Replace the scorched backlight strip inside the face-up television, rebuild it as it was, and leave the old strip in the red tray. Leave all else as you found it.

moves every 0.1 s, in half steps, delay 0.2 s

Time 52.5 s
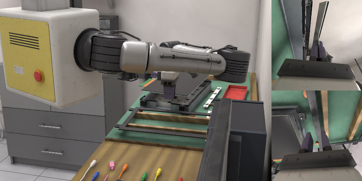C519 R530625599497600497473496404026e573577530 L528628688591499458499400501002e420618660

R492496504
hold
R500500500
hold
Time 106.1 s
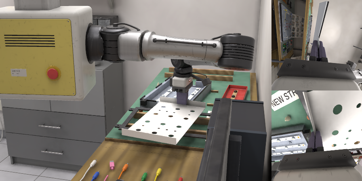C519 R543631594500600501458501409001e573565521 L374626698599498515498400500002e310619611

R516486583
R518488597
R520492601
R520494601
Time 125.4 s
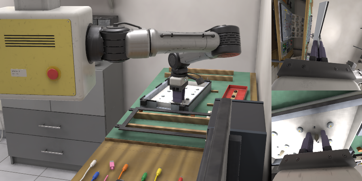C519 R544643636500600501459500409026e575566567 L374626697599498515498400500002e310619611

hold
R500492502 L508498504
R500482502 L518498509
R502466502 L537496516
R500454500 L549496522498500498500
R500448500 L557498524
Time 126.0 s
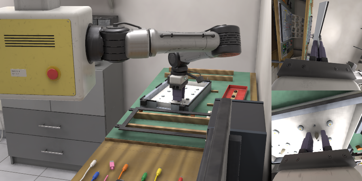C519 R544640636500600501459500409026e575565566 L376626699599498515498400500002e311619612

R498448502500498500505 L559496525
R482458507500492500500 L559498525500500496500
R465468514500484500500 L559496525500500498500
R443482520500476500500 L559496525
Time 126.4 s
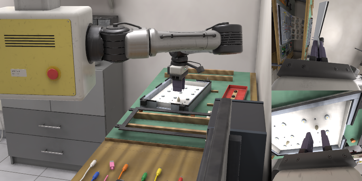C519 R543630636500600501460501408026e576563564 L389626704599499515499400500002e319621618

R429494525500470500500 L559496525
R423502525500466500500e483486567 L557498526498500498500e539494530
R421500525500464500500 L557498526e539490530
R421498527500466500500 L557496526e545494528
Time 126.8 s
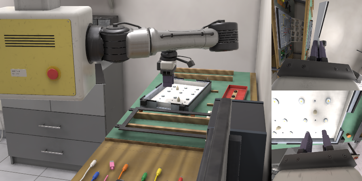C519 R531626640500600501478501402031e574562571 L401626709599500515501400499002e328621625

R421500527500466502500 L559496525498500496500e551496526
R423500527500466502500 L559498525e553496526
R423500527500466500500 L559498525500500498500e557494524
R425500525500466500500 L557496524
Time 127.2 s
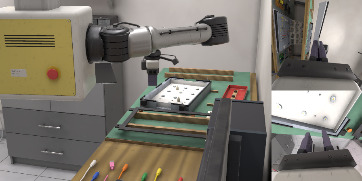C519 R513626645500600501504501400031e569560586 L414626715599502515502400499002e337619631

R431500523500468500500 L553496522498500498500
R447500518500476500500 L541498516
R466500511500486500500 L526498511
R484500505500494500500
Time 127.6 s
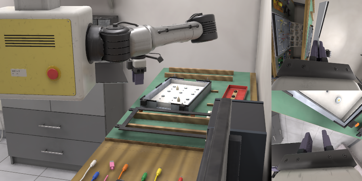C519 R498627651500600500528500404031e561559600 L426626720599503515504400499002e348617637

hold
L500496500
hold
hold
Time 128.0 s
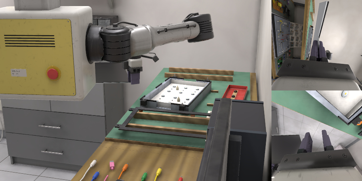C519 R495627651500600500532500405031e558560604 L428626721599503515504400499002e352616638

hold
B500500497
B500500487
B500499474
B500499460
B500498448
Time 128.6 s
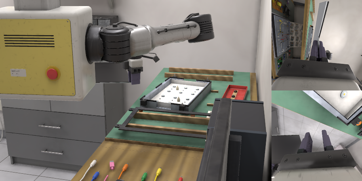C519 R496627650500600500530500405031e559560602 L430626721599504514504400499002e353616640

B500498438
B500498431
B500498427
L500496500498498496500 B500498425
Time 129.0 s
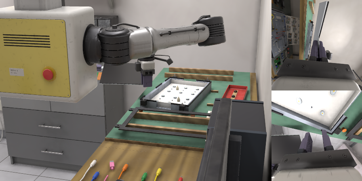C519 R512626639500600500516500401031e567560582 L457626718600504499504400498002e369616649

B500498426
L498498500498500496500 B500498429
B500499435
B501499444
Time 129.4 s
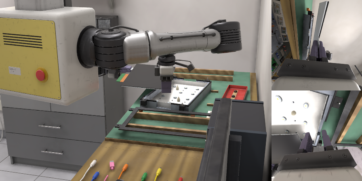C519 R531626617500600500494500400031e572560549 L495626706598503478503400497002e393616658

B501499455
L498496502498500496500 B500499468
B500499481
hold
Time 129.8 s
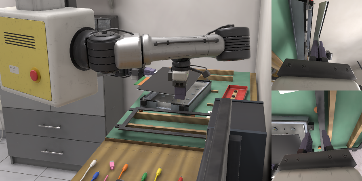C519 R542626598500600500477500403031e571560524 L522626692592503461502400496002e414616662

hold
L500496504496500498500
hold
L502498498494500498500
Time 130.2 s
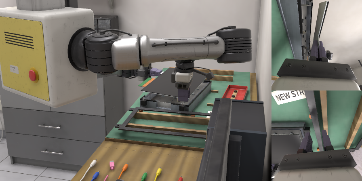C519 R544626593500600500474500404031e571560519 L527626689591503458502400496002e418616662

hold
hold
hold
R500504500 L502502500
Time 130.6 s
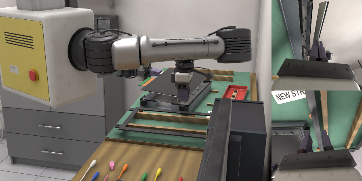C519 R544627593500600500474500404031e571560519 L527626689591503458502400497002e418616662

R502510500 L502508498
R502518498 L504512498
R502524496 L504518498496502498500
R502526496 L504520498
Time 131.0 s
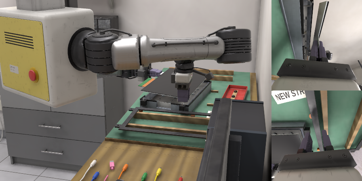C519 R544627593500600500474500404031e571560519 L527627689591503458502400497002e418617662

R502526498 L504520498
R500524500 L504516496
R500522502 L504512496
R500518502 L504504494
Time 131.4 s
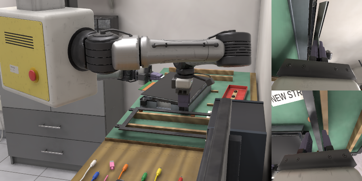C519 R545633593500600500474500404031e571563519 L528632688590503457502400497002e421617660

R500516500 L504502492
R500514500 L504502494494500500500
R502514500 L504504494
R502512500 L504502498496500500500
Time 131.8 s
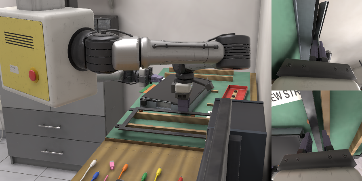C519 R544637593500600500474500404031e571565520 L529634687591503458502400497002e422618659

R502510500 L504502500496500500500
R502508500 L502500500
R502506500
L502498500498500500500
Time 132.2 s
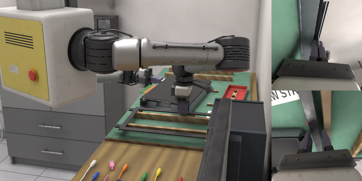C519 R544640593500600500474500404031e571567520 L528635687591504458503400498002e422618659

hold
R502500500
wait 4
R504500500
hold
hold
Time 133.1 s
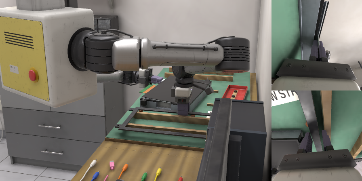C519 R544641593500600500474500404031e571567520 L528635687591504458504400498002e422618659

hold
R500500500500500500469 L502500500502500502531
hold
hold
hold
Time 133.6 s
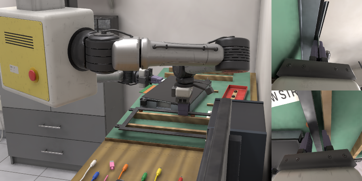C519 R545641593500600500473500404031e571567520 L528635687591505458505400498002e421618659

L502500500500500500500
hold
hold
hold
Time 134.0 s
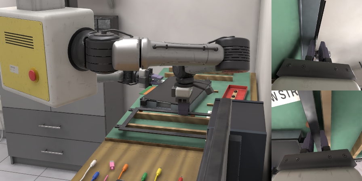C519 R545641593500600500473500404021e571567520 L529635687591505458505400498020e422618659

R500498502 L496500502
R500494500 L488500507
R500484500 L477500513
R500472500 L465498518
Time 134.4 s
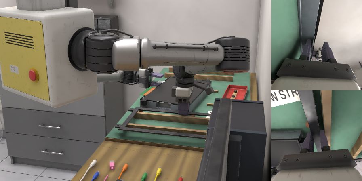C519 R545641593500600500474500404021e571567520 L529635687591505458505400498033e421618659

R500468500e500480500 L465498520
R500472500e500482500 L473498515
R502482500e500490500 L484500509
Re500496500
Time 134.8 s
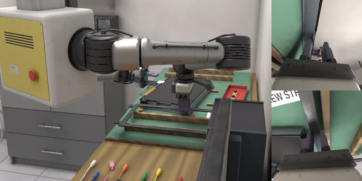C519 R545636593500600500474500404021e571565519 L522635690591505458505400498033e416619661

hold
hold
hold
hold
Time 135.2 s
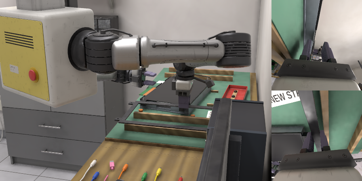C519 R545634593500600500474500404021e571563519 L520635691591505458505400498033e414619661

hold
R498500500
hold
R498498500
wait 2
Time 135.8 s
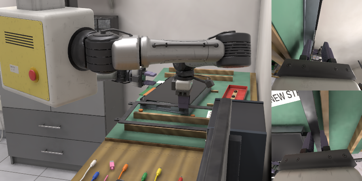C519 R544634593500600500474500404021e571563519 L520635691591505458505400498033e414619661

R498492506498498502500 L488494505
R497484516498492502500 L472486509500500502500
R491480532500484500500 L451478514504500508500e437494525
R486482549500476500500 L434472511507500514500e415486534
R482486559500470500500 L428474501511500522500
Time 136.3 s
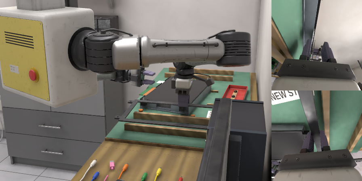C519 R544632594499600500476500403021e571562521 L518633692591506458505400498033e411619662

R483490563500468500500 L429478489513500529500
R485494563500468500500 L431480483515500533500
R485494565500468500500 L431480481515500533500
R483494565500466500500e481494565 L435482479515500533500e455466520
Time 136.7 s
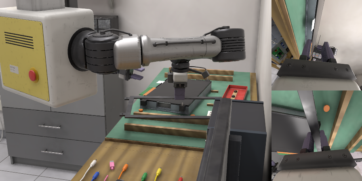C519 R541629606500600500497500400021e569561532 L503628692588523459521403490033e392614669

R481492565500466500500 L441488476516502535500e443434526
R485492563500468498500 L455494468516500535500
R485494565500468500500 L464494465515500533500
R483494565498466500500 L472498459515502533500
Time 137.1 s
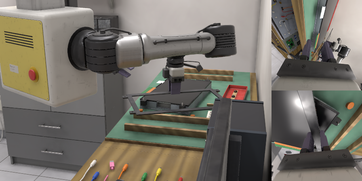C519 R537628620499600500522500403021e565561546 L490625687579549463545413480033e377602675

R485498563500466500500 L476500457516500535500
R485498565500468498500 L476498457516500535500
R483500565500468498500 L474498457516500535500
R483500565500468500500e464500556 L472498459515500533500
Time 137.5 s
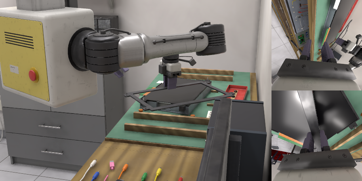C519 R533627634499600500546500411021e560562559 L483624678564571471565430470033e373592679

R483504563500468500500 L474498457515500533500
R485504563500466498500 L474496457516502535500
R483506565500466500500 L474494457516502535500
R483508565500468500500 L472496459516500535500
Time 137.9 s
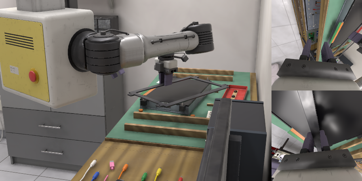C519 R530628648499600500566500425021e552564571 L477624669543588481580453464033e375587681

R483508563500468498500 L472496459515500533500
R484508559500470498500 L474496459515500533500e544478506
R486508553500474500500 L476496461513500531500
R494508538502482498500 L483496473511500524500
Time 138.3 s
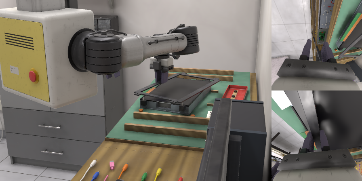C519 R526629662499600499583500445021e541567583 L471623660519598491589479460033e383583683

R497508520502490498500 L489498482507502516500
R498504506500496498500 L496498490
R500500502 L498500496500500502500
hold
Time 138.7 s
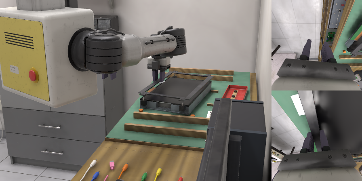C519 R524631670500600500591500458021e532570590 L467622654501600500591499458033e391580683

L500500502
hold
R500500500
R500502500
R500504500
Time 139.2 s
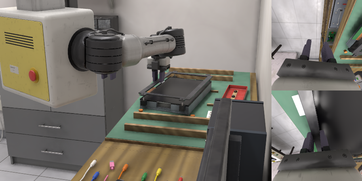C519 R523631670500600500591500458021e531570590 L467622654500600500591500458033e391580683

R500506500
R500510500
R500514500
R500516500
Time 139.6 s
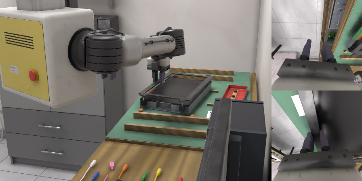C519 R523632670500600500591500458021e531571590 L467622654500600500591500458033e391580683

R500518500
R500514500
R500508500
hold
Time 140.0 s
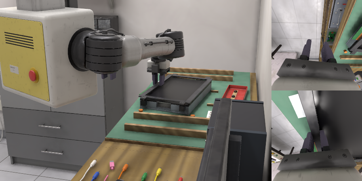C519 R523635670500600500591500458021e530573591 L467622654500600500591500458033e391580683

hold
R502500500
hold
hold
R500500500
R500500500500500500510
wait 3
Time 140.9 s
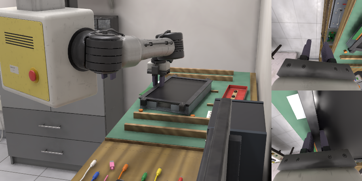C519 R524637670500600500591500458021e530573591 L467622654500600500591500458033e391580683

hold
hold
R500496500 L502500496
R500488500 L508502490
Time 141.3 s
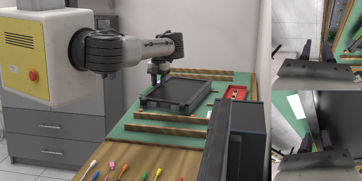C519 R524637670500600500591500458031e530573591 L467622654500600500591500458033e391580683

R504478492500500500503 L517502477
R509472478e531470479 L529504467
R518474455e552470462 L536506458
R529484431e571478439 L538508454
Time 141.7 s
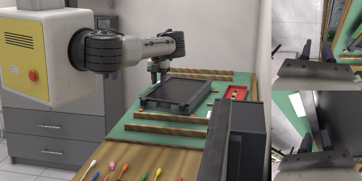C519 R524633669500600500591500458031e531572590 L469622651500600500591500458033e393580683

R534494412e581484420 L538510452
R538498402e578486415 L538512452
R538502400e570486413 L538512452
R538502400 L536512452
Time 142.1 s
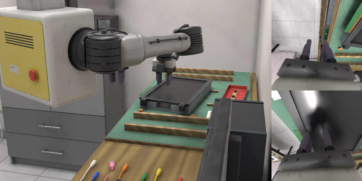C519 R530630654500600500591500458034e545567578 L478624641500600500591500458033e405583681

R538500400 L536512452
R538500400 L538512454
R538502402 L538512454
R538502402e536492406 L538512454
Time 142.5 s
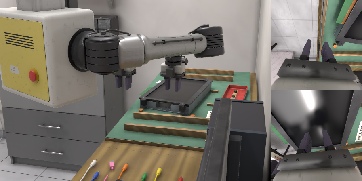C519 R538630633500600500591500458034e559564559 L486627631500600500591500458033e417586678

R538500402e530488405 L538512454
R538500402e526490401 L538512454
R536504406e518496405 L536516456
R532514415e514500413 L532520459
